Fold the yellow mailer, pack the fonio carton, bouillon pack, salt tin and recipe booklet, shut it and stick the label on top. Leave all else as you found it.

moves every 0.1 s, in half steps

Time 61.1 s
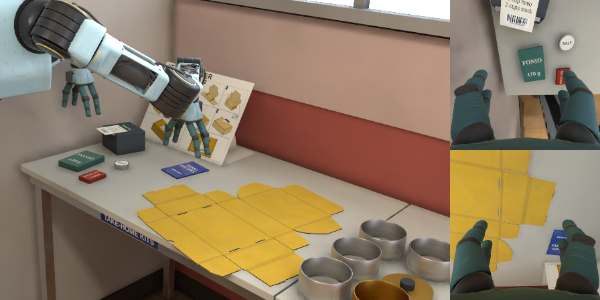C520 R481644646500600500427500568112t519434631i519566631m481566631r481434631e476585570 L392639711500600500573500432112t519566631i519434631m481434631r481566631e337610664

R499498497 L499498497
B500497500
B499488501
B497476502
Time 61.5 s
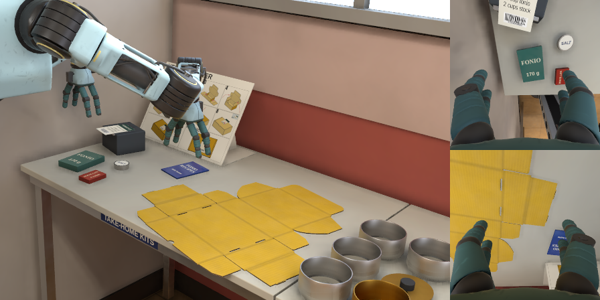C520 R482644645500600499426501568112t519434631i519566631m481566631r481434631e477585569 L393640710500600499574499432112t519566631i519434631m481434631r481566631e338610663

B495464502
B494454502
B493446503
B492440504
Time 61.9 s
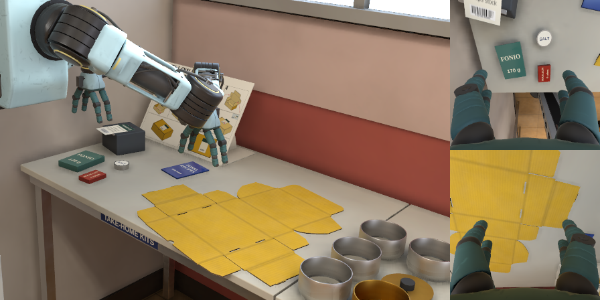C520 R495644630500600500426500567112t519434631i519566631m481566631r481434631e489585555 L405639694500600500574500433112t519566631i519434631m481434631r481566631e349610649

B492436504
B492434504
B492435504
B493439504
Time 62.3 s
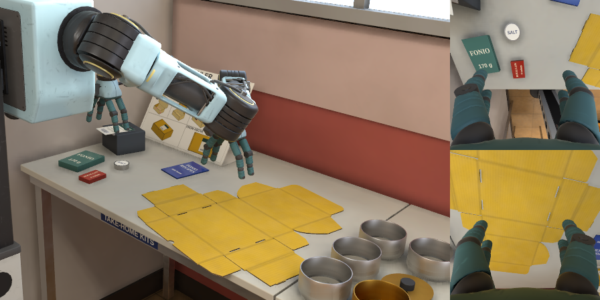C520 R512644611500600500425500566112t519434631i519566631m481566631r481434631e506585536 L422639673500600500575500434112t519566631i519434631m481434631r481566631e366610628

B493444504
B494452503
B495461502
B497472501
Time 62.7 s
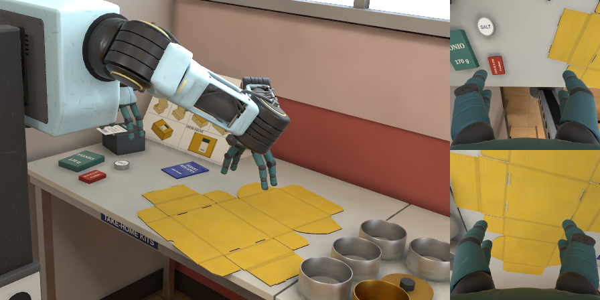C520 R523644598500600500425500566112t519434631i519566631m481566631r481434631e520585522 L433639660500600500575500434112t519566631i519434631m481434631r481566631e379610612

L494502504 B498484501
hold
hold
hold
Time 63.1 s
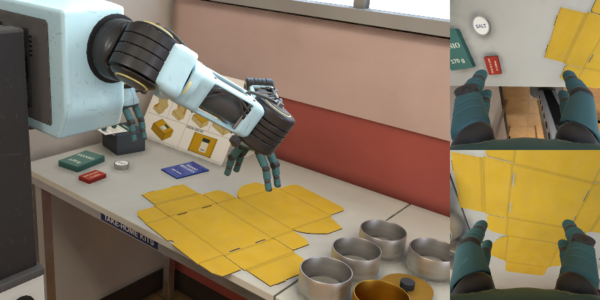C520 R525644596500600500425500566112t519434631i519566631m481566631r481434631e523585519 L434640658500600500575500434112t519566631i519434631m481434631r481566631e381610609

hold
hold
hold
hold
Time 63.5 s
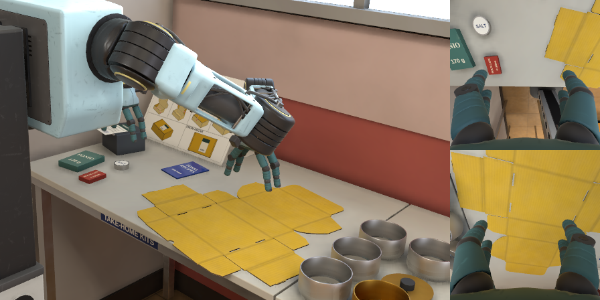C520 R525644596500600500425500566112t519434631i519566631m481566631r481434631e523585519 L435639658500600500575500434112t519566631i519434631m481434631r481566631e381610609

hold
hold
hold
R499498497e501504503 L499496497e497502509
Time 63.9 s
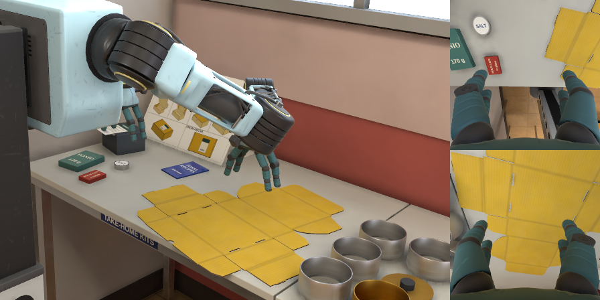C520 R525644596500600500425500566112t519434631i519566631m481566631r481434631e523585519 L434639658500600500575500434112t519566631i519434631m481434631r481566631e381610609

Re503510503 Le488502523
R499496497e506518502 Le476504538
Re506526502 Le468504548
Re508530503 Le466504554
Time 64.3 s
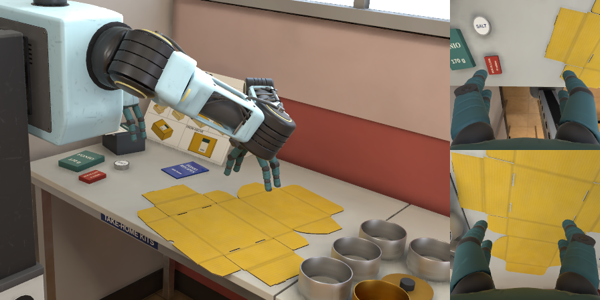C520 R525644596500600500425500566112t519434631i519566631m481566631r481434631e524588519 L435639658500600500575500434112t519566631i519434631m481434631r481566631e378611613

Re507534505 Le468504555
Re507534505 Le473504552
R499500497e507534505 Le478504545
Re506530506 L499498497e484504539
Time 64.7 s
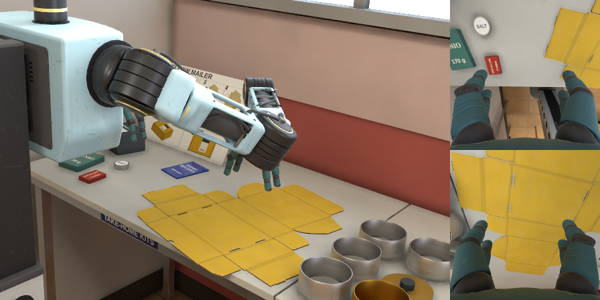C520 R525644596500600500425500566112t519434631i519566631m481566631r481434631e525593519 L435639658500600500575500434112t519566631i519434631m481434631r481566631e373611621

R501500498e504526506 L499500497e489504532
Re502520505 Le492504523
hold
hold
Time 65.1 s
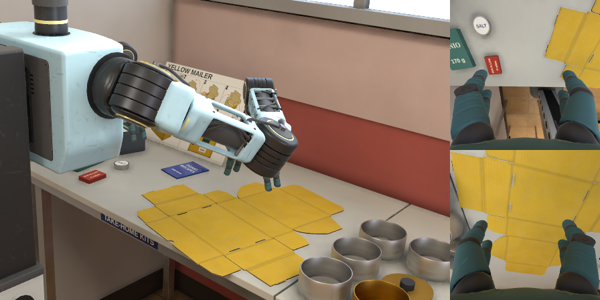C520 R525644596500600500425500566112t519434631i519566631m481566631r481434631e526597519 L434639658500600500575500434112t519566631i519434631m481434631r481566631e371612626

hold
hold
R534524487500508500500t500505500i500495500m500495500r500505500 L527508495500538500500t500493500i500507500m500507500r500493500e505474523
R568548475503514499500 L556518492500576500500t500488500i500512500m500512500r500488500e513450541
R600568463511520493500t500505500 L575526490500606500500t500488500i500512500m500512500r500488500e531444545
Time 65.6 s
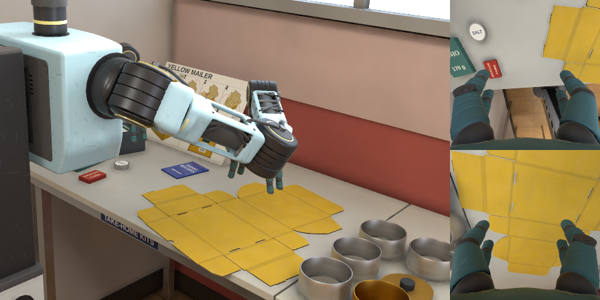C520 R529647594500600500427500568108t519438631i519562631m481562631r481438631e526598518 L438640657500600500564500423103t519559631i519440631m481440631r481560631e371609628

R609574460524522487500i500497501m500497501r500503501 L584528489500616500500t500489500i500511500m500511500r500489500e548460532
R611578454540522478500t500509502i500486503m500486503r500514503 L585528487501620498500t500497501i500505501m500505501r500495501e564476518
R602572455550520471500t500502501i500496501m500496501r500504501 L586528485501622498500t500488501i500518501m500518501r500482501e571486508
R573550466541512474500t500507502i500488502m500488502r500511502 L586528485501622498500t500498500i500503500m500503500r500497500e575486503
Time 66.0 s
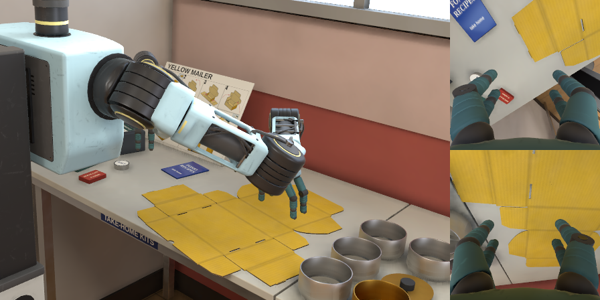C520 R547659589510598516435494576093t519445633i519554633m481554633r481446633e528601504 L452645656499600500505500400081t519549632i519451632m481451632r481549632e380604633

R539526480t500499499i500502499m500502499r500498499 L586528485501622498500t500490500i500516500m500516500r500484500
R513508492511502493500t500504500i500495500m500495500r500505500 L587528488503622499500t500503499i500495499m500495499r500505499
Rt500495498i500508497m500508497r500492497 L586528490505620498500
Ri500507498m500507498r500493498 L586528490510620495500
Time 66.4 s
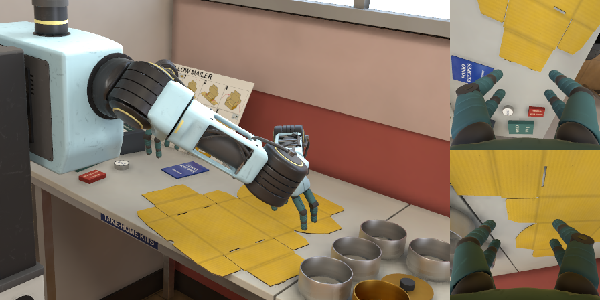C520 R553663587517595526437490577090t519446632i519552633m481552633r481448633e528602497 L466650654500600501441500419074t519546632i519456632m481456632r481544632e392601632

L585526487515620495500
L583526487520620492500
L581526486522620491500t500501500
L581528486523618489500
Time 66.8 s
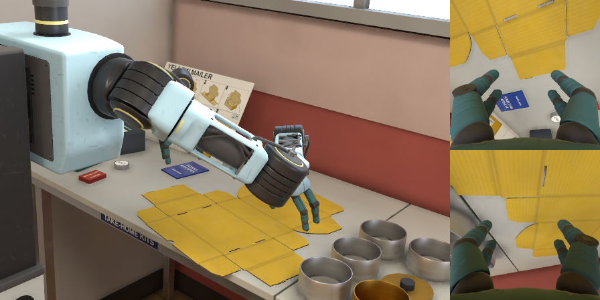C520 R553663587517595526437490577101t519441631i519558631m481558631r481441631e528602497 L480654652506600508404507473080t519548631i519452631m481452631r481548631e402600630

L581528488524618487500
L581528488524618487500
L582526489524618487500
L582528489524618487500
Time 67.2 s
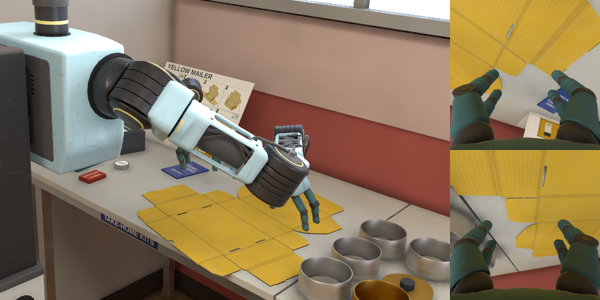C520 R553663587517595526437490577101t519441631i519559631m481559631r481441631e528602497 L493659651518598512409512539081t519549631i519452631m481452631r481548631e408599627

L578526489524612487500
L555518494518582490500
L529508495511546493500
hold
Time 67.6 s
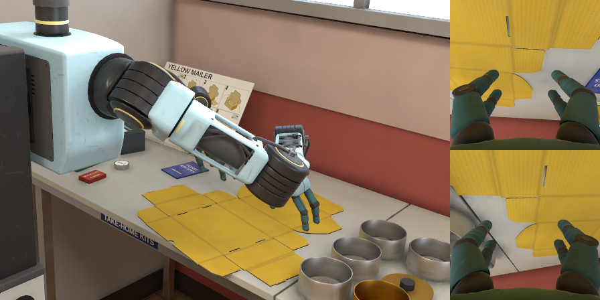C520 R553663587517595526437490577101t519441631i519559631m481559631r481441631e528602497 L504663650529595510440510579081t519549631i519452631m481452631r481548631e415598624

hold
hold
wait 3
R496498499 L494498498
hold
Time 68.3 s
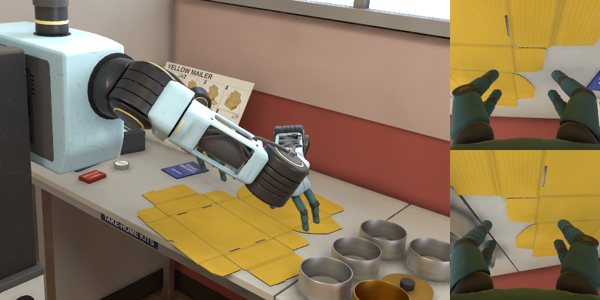C520 R553663587517595526437490577101t519441631i519559631m481559631r481441631e528602497 L504663650530595510442510580081t519549631i519452631m481452631r481548631e414599624

hold
R496498499
hold
hold
R500532506 L502532507
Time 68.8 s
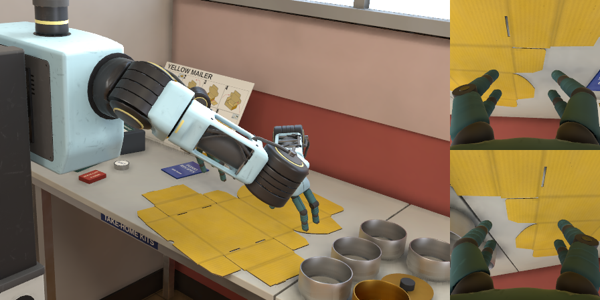C520 R552663586517595526437490577101t519441631i519559631m481559631r481441631e528602497 L504663650530595510441510580081t519549631i519452631m481452631r481548631e414599624

R504564514 L504564512500502500500
R503582516 L504584514
R502578511 L502578511
R497560503 L496562505
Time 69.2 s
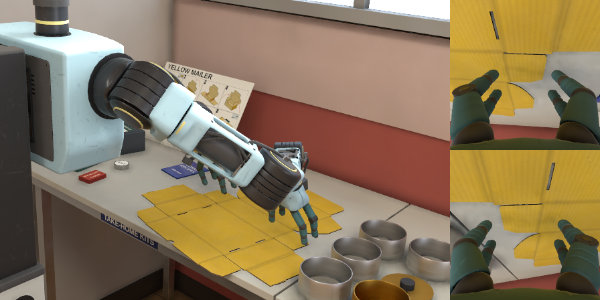C520 R553675589516595526437490577101t519441631i519559631m481559631r481441631e525605501 L505675652530595509442511581081t519549631i519452631m481452631r481548631e420600618

R492542497 L492542497
R487524493 L487524493
R484510490 L484510490
R481502489 L479504486
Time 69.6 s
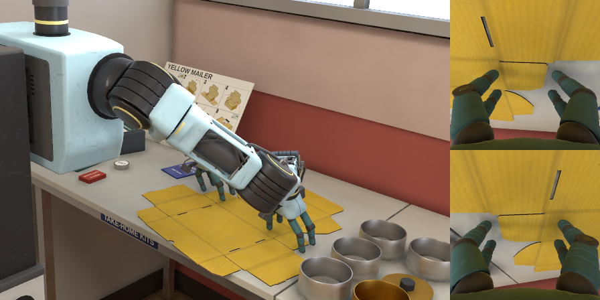C520 R552679588517595526437490577102t518441631i519559631m481559631r481441631e524607502 L504679651530595510442510581081t518549631i519452631m481452631r481548631e422601616

R477502486 L474504484
R470502488 L462504482498498499500
R462502487500498500500 L448504480498494499500
R454502492500494500500 L435502479498492499500t501499500e415522542
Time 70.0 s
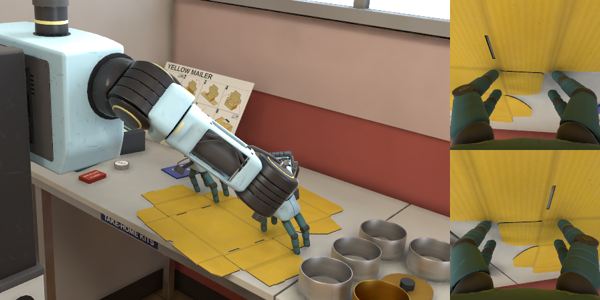C520 R547679586518595526436491576103t518440631i519559631m481559631r481441631e524608499 L499679648529595511441509580081t518549631i519452631m481452631r481548631e414605620

R448500497502492501500 L426502481498490499500
R445500500501490503500t501502501 L419502478498490499500
R441500500501488503500 L414502479498488499500
R436500501501488503500 L409504477498488499500
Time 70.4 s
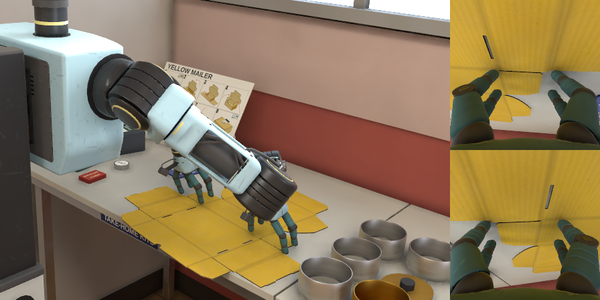C520 R539679586516595527432491572103t518439631i519559631m481559631r481441631e523609497 L487679645529595513437509577080t518548631i519452631m481452631r481548631e399608626

R434500502502488501500t501503501 L407504476498486499500t501501500
R434502502502488501500t501504501 L405504475496486499500
R434502502501488503500 L407504476496486499500
R438502502501488503500 L412504478497488501500
